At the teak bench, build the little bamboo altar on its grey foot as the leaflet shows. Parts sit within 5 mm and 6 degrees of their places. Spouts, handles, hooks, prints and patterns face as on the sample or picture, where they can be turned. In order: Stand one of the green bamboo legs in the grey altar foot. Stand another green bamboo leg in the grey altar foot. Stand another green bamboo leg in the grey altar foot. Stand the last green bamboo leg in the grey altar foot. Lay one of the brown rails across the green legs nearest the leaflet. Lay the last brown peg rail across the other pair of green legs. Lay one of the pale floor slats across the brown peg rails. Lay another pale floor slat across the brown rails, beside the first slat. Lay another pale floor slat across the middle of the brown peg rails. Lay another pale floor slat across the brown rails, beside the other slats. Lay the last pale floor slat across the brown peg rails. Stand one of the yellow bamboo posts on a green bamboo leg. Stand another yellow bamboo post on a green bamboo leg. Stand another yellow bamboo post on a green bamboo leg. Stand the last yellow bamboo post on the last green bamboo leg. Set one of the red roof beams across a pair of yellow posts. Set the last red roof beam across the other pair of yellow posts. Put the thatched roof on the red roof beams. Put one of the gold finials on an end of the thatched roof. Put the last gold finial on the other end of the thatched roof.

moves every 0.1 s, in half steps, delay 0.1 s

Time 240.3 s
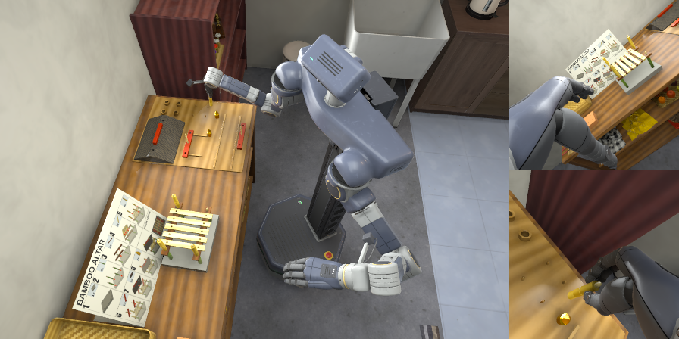C558 R443807546498600500475500597009t516535624i524560625m507559626r490540558l479540553e519795517 L534744312477597506594524474096t515512623i521394624m504394625r487393622l472396602e609761323

R512458402495470512500t500506498l500500501e504524459
R512466402491470514500
R512470404491468514500
R510472409489468515500m499497498
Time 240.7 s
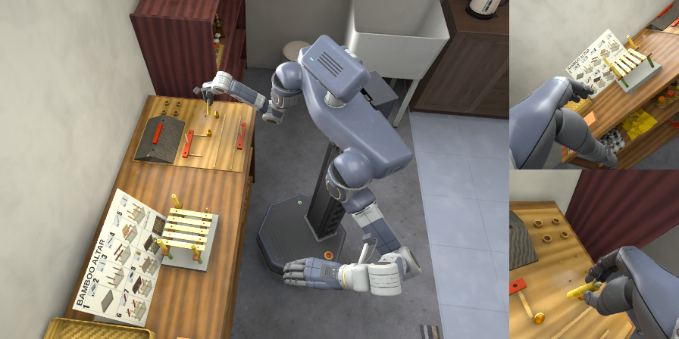C558 R445798525489599494454500589009t516535624i524560625m507559626r490542559l478541554e520799511 L534744312477597506594524474096t515512623i521394624m504394625r487393622l472396602e609761323

R510476411488468516500t501507498i499497499m499496498r500500499l500500499
R510478414485468516500t501508498r500501498e519512470
R510478414486468515500t501509498i499496499m500496498l500501498e516510476
R510480411486468512500m500495498r500501498e507508478
